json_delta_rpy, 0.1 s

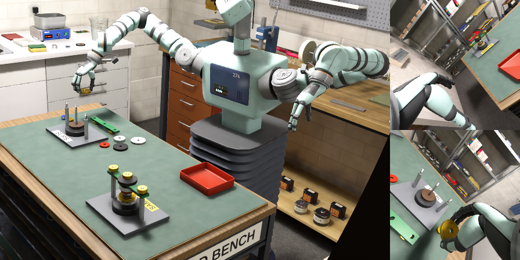R 450 -442 146, 2 0 -100, 99 -13 2, 40, tips 13 12 105, 20 63 105, 6 65 106. L 396 459 282, 0 0 -100, -100 0 0, 81, tips 13 10 103, 18 -89 104, 3 -90 105. Camera 1548 995 767, -72 -57 -40, -64 76 7

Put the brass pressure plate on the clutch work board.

{"right": {"position": {"x": -3.6, "y": -2.9, "z": -20.3}, "grip": 0.32}, "left": {"position": {"x": 0.1, "y": -0.1, "z": 0.0}}}
